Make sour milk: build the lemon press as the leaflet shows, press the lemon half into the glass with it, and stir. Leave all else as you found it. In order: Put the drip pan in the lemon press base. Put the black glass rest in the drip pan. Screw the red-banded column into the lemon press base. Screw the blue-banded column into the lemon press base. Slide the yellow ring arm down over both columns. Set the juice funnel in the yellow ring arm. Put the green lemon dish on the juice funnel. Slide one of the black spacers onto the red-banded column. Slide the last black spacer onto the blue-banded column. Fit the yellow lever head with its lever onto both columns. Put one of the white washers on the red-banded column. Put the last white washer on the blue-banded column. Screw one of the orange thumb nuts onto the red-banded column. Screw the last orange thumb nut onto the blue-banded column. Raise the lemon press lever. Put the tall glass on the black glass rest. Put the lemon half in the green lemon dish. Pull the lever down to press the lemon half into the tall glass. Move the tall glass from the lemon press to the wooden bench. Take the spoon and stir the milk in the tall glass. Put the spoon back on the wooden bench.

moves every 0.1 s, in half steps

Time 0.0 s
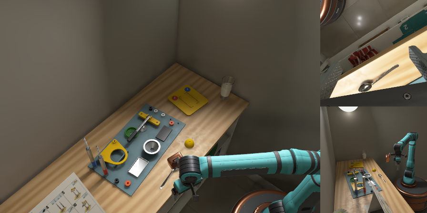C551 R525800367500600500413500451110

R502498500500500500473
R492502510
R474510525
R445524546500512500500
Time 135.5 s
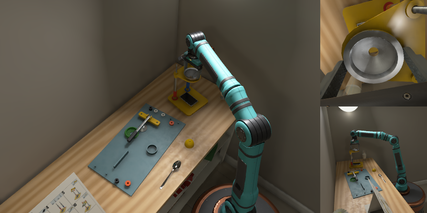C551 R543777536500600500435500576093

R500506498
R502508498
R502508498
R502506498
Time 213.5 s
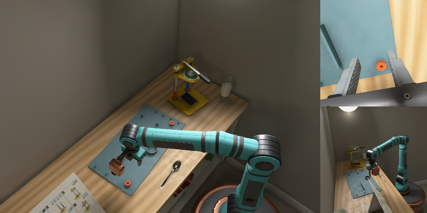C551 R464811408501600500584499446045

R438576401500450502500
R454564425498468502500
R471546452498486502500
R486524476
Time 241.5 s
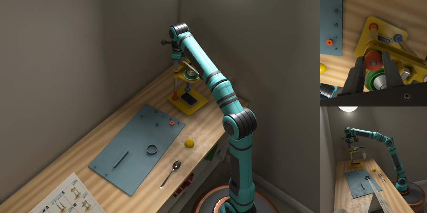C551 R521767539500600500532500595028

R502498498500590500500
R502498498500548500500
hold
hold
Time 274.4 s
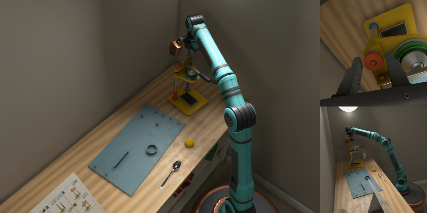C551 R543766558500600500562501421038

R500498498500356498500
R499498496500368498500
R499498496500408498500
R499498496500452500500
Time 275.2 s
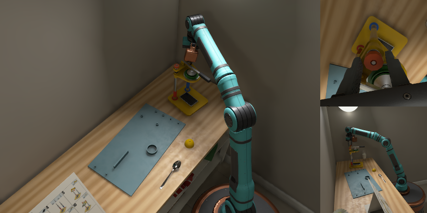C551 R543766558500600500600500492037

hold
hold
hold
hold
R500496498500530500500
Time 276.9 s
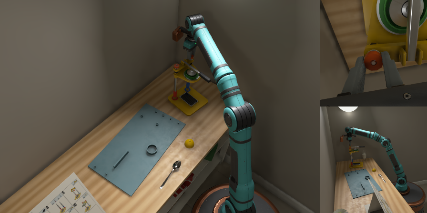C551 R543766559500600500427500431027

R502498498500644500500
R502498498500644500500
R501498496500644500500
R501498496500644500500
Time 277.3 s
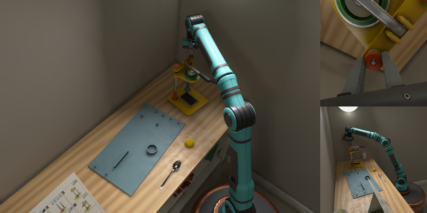C551 R543766559500600500400500508027

R499498496502644500500
R500498498500644500500
R500498498500644500500
R502498498500644500500
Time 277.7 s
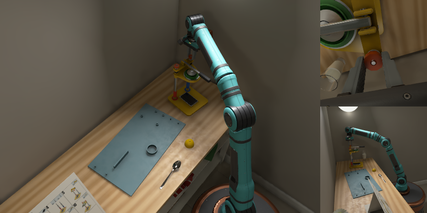C551 R543766558500600499439500579027

R501498496502644500500
R501498496500646500500
R500498498500646500500
R500498498500644500500
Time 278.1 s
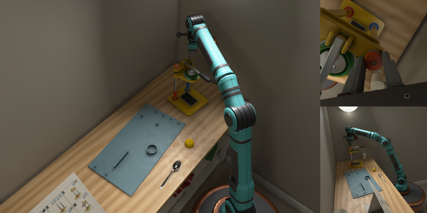C551 R543766558499600500519500598027

R500498498500644500500
R500498498500614500500
R500498498500570500500
hold
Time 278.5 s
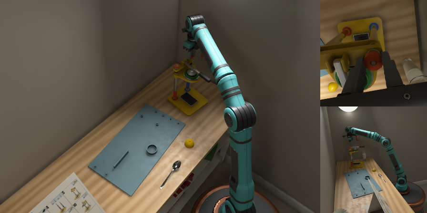C551 R543766558499600500571500570027

hold
hold
hold
R502496498500500500510
hold
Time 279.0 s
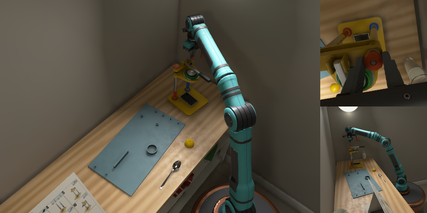C551 R543766558499600500572501569037

hold
R499498496
R499498496500490500500
R499498496500450498500
R500498498502406498500
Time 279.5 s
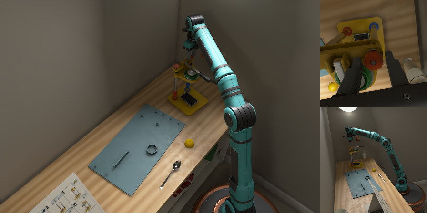C551 R543766558500600500567501574037

R500498498502372500500
R500496498500360500500
R499496496500356500500
R500496498500356500500
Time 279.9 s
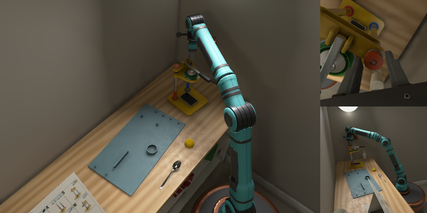C551 R543766558500600500497500600037

R500498498502356500500
R500496498502356500500
R499498496502356500500
R499498496500356500500
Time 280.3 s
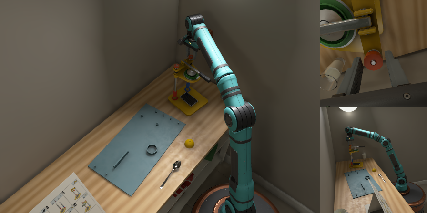C551 R543766559500600500424500564037

R501498496500356500500
R502496498500356500500
R500496498500356500500
R500496498500356500500
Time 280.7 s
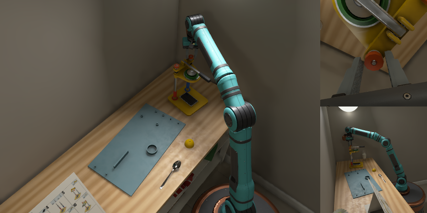C551 R543766558500600500401500486037

R500498498500356500500
R502498498500356502500
R502498498500356502500
R500498498500356500500
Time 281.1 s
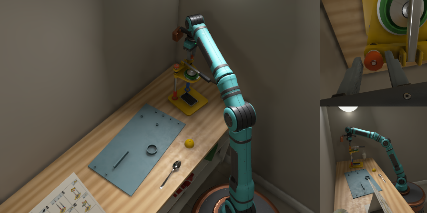C551 R543766558500600500444500417037

R500498498500356500500
R499498496500356500500
R499496496500356500500
R499496496500356500500
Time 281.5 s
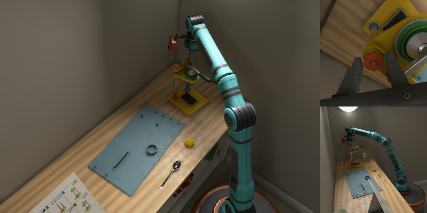C551 R543766558500600500524500403037

R500496498500356500500
R500498498500356498500
R502498498500356498500
R500498498500366498500
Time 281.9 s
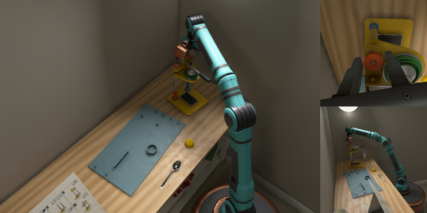C551 R543766558500600500588500452037

R500498498500406500500
R500498498500450500500
hold
hold
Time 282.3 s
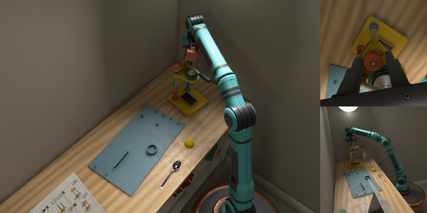C551 R543766558500600500600500493037

hold
R500496498500502500478
hold
hold
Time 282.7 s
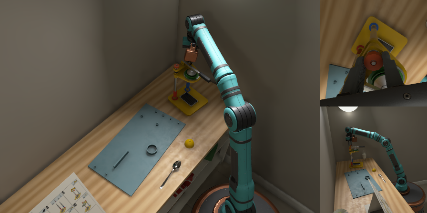C551 R543766558500600500600500492027

R501498496500500500500
hold
R500498498500528500500
R500498498500574500500
R500498498500616500500
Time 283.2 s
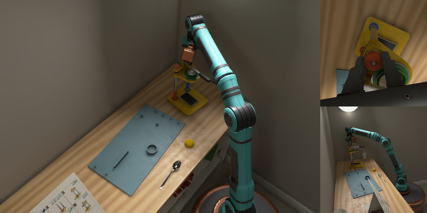C551 R543766558500600500595500469027

R501498496500636500500
R501498496500642500500
R501498496500644500500
R499498496500644500500
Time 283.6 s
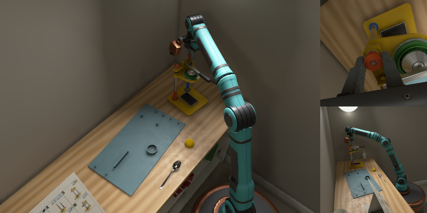C551 R543766558500600500543500410027

R499498496500644500500
R499498496500644500500
R499498496500644500500
R499498496500644500500
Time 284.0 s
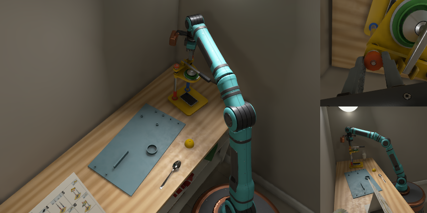C551 R543766558500600500461500408027

R499498496500644500500
R499498496500644500500
R499498496500644500500
R500498498500646500500
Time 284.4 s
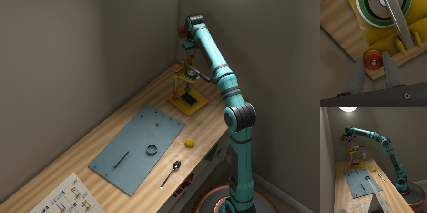C551 R543766558500600500406500467027

R500498498500646500500
R500498498500644500500
R500498498500644500500
R500498498500644500500
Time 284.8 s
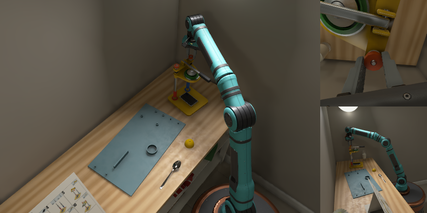C551 R543766558500600500412500548027

R500498498500644500500
R500498498500644500500
R500498498500644500500
R500498498500644500500
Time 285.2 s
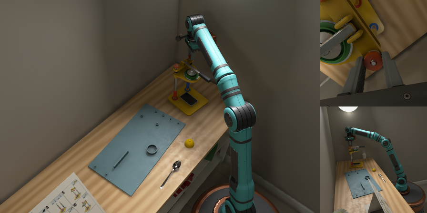C551 R543766558499600500477500597027

R500498498500644500500
R500498498500644500500
R500498498500644500500
R500498498500616500500
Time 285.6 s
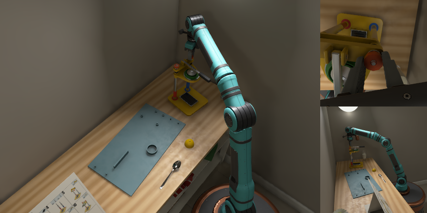C551 R543766558500600500556500583027

R500498498500572500500
hold
hold
hold
hold
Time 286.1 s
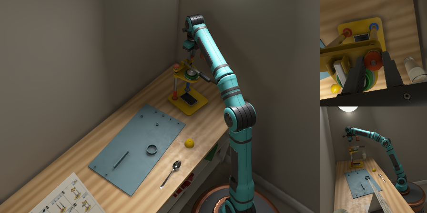C551 R543766559500600500573500569027

R502498498500500500510
hold
hold
R499496496
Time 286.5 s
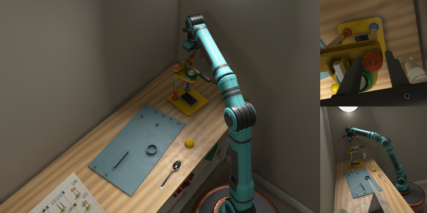C551 R543767559499600500573501569037

R499496496500488498500
R499496496500448498500
R500498498500404500500
R500498498500372500500
